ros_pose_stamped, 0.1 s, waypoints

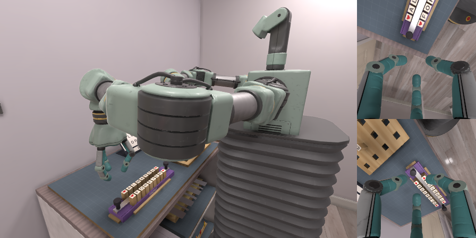R 391 160 218, 0 0 -100, -31 95 0, 41, tips 0 -28 147, 24 14 147, -24 15 146. L 412 477 218, 0 0 -100, -64 -76 0, 40, tips 0 28 146, 25 -14 147, -24 -14 147. Base. Camera 42 754 492, 46 -84 -28, -88 -47 -2
right_pose: {position: {x: 0.3908, y: 0.1599, z: 0.2182}, orientation: {x: -0.159, y: 0.987, z: 0.000, w: 0.000}}
right_gripper: {position: 0.0405}
right_thumb: {thumb_x: 0.0000, thumb_y: -0.0283, thumb_z: 0.1467}
right_index: {index_x: 0.0244, index_y: 0.0141, index_z: 0.1468}
right_middle: {middle_x: -0.0242, middle_y: 0.0146, middle_z: 0.1464}
left_pose: {position: {x: 0.4118, y: 0.4771, z: 0.2178}, orientation: {x: -0.939, y: 0.343, z: 0.000, w: 0.000}}
left_gripper: {position: 0.0403}
left_thumb: {thumb_x: 0.0000, thumb_y: 0.0279, thumb_z: 0.1462}
left_index: {index_x: 0.0247, index_y: -0.0142, index_z: 0.1467}
left_middle: {middle_x: -0.0243, middle_y: -0.0139, middle_z: 0.1465}
base: {forward: 0.0000, left: 0.0000, turn_left: 0.000}

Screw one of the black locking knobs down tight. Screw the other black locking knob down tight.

finished: true
